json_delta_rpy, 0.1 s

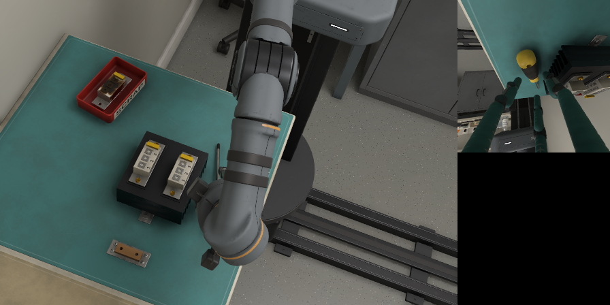R 524 3 900, -62 -20 -76, 63 -71 -33, 57. Base. Camera 1113 77 1915, -55 -7 -83, -33 93 14

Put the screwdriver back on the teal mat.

{"arm": {"position": {"x": 0.5, "y": 0.1, "z": 18.9}, "rotation": {"roll": 0.4, "pitch": -0.3, "yaw": 0.1}}}
